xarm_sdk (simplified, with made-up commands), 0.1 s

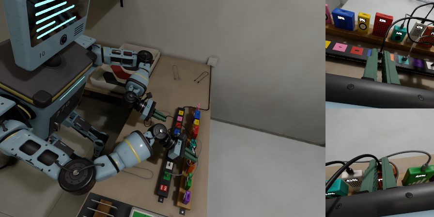R 763 -88 131, 89 -8 -46, -1 -99 16, 9. L 580 92 130, 92 1 -39, 1 -100 -1, 9. Base. Camera 639 -422 767, -10 67 -73, 97 24 9
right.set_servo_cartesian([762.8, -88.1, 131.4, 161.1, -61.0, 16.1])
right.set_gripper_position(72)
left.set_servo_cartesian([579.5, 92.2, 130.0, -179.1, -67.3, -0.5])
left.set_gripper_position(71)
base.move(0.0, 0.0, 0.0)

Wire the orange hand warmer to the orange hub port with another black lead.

right.set_servo_cartesian([762.5, -93.0, 122.7, 173.2, -61.2, 6.0])
right.set_gripper_position(2)
left.set_servo_cartesian([580.3, 92.5, 129.8, -179.1, -67.3, -0.4])
left.set_gripper_position(1)
base.move(0.0, 0.1, 0.0)
